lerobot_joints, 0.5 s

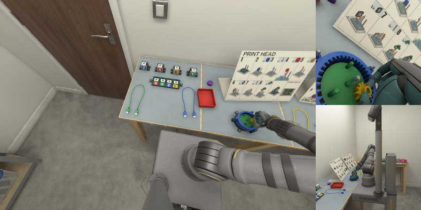R joints 101 37 43 119 -140 -12 84, 339 -319 41, 3 -2 -100, 98 -18 4, 4, tips 15 27 90, 15 49 91, 5 38 53. Torso joints 596. Base. Camera 2 170 686, 46 9 -89, 19 -98 0
{"j1.pos": 100.8, "j2.pos": 37.1, "j3.pos": 43.5, "j4.pos": 119.2, "j5.pos": -140.2, "j6.pos": -11.5, "j7.pos": 83.8, "grip.pos": 5, "thumb_x.pos": 14.9, "thumb_y.pos": 26.5, "thumb_z.pos": 90.0, "index_x.pos": 15.2, "index_y.pos": 49.2, "index_z.pos": 91.3, "middle_x.pos": 5.3, "middle_y.pos": 37.6, "middle_z.pos": 53.1, "t1.pos": 595.5, "forward.pos": 0.0, "left.pos": 0.0, "turn_left.pos": 0.0}

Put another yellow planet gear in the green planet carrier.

{"j1.pos": 100.8, "j2.pos": 36.8, "j3.pos": 43.4, "j4.pos": 119.2, "j5.pos": -140.2, "j6.pos": -11.8, "j7.pos": 83.9, "grip.pos": 14, "thumb_x.pos": 14.7, "thumb_y.pos": 21.5, "thumb_z.pos": 90.2, "index_x.pos": 14.1, "index_y.pos": 54.8, "index_z.pos": 91.6, "middle_x.pos": 5.3, "middle_y.pos": 37.1, "middle_z.pos": 54.6, "t1.pos": 595.5, "forward.pos": 0.0, "left.pos": 0.1, "turn_left.pos": 0.0}
